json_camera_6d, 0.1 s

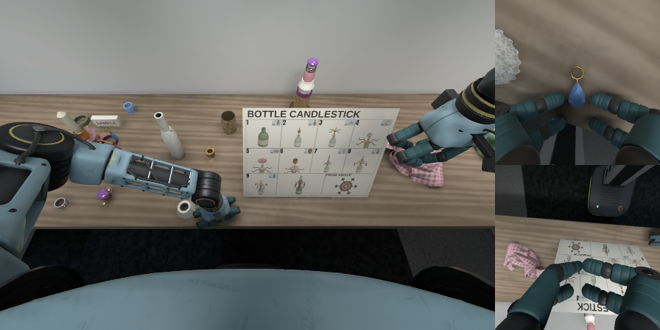R 319 -12 410, 0 49 87, -100 8 -4, 0, tips 1 1 132, 19 13 106, -19 13 106, -19 -13 105. L -94 171 695, 1 51 86, 92 -34 19, 30, tips 18 23 108, 19 -23 108, -19 -23 109, -19 23 109. Base. Head 0 60. Camera 681, 0 -50 -87
{"right": {"position": [0.319, -0.012, 0.410], "rotation": [0.089, 0.867, -0.490, -0.996, 0.077, -0.044], "gripper": 0.000, "thumb": [0.001, 0.001, 0.132], "index": [0.019, 0.013, 0.106], "middle": [-0.019, 0.013, 0.106], "ring": [-0.019, -0.013, 0.105]}, "left": {"position": [-0.094, 0.171, 0.695], "rotation": [-0.388, -0.788, 0.479, 0.922, -0.339, 0.190], "gripper": 0.030, "thumb": [0.018, 0.023, 0.108], "index": [0.019, -0.023, 0.108], "middle": [-0.019, -0.023, 0.109], "ring": [-0.019, 0.023, 0.109]}, "base": [0.000, 0.000, 0.000], "head": [0.001, 1.050]}

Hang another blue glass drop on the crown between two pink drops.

{"right": {"position": [0.319, -0.013, 0.410], "rotation": [0.089, 0.867, -0.491, -0.996, 0.077, -0.044], "gripper": 0.000, "thumb": [0.001, 0.000, 0.133], "index": [0.019, 0.013, 0.106], "middle": [-0.019, 0.013, 0.106], "ring": [-0.019, -0.013, 0.105]}, "left": {"position": [-0.095, 0.172, 0.697], "rotation": [-0.388, -0.785, 0.483, 0.922, -0.338, 0.190], "gripper": 0.021, "thumb": [0.018, 0.018, 0.109], "index": [0.019, -0.019, 0.109], "middle": [-0.019, -0.018, 0.109], "ring": [-0.019, 0.018, 0.109]}, "base": [0.000, 0.000, 0.000], "head": [0.001, 1.049]}
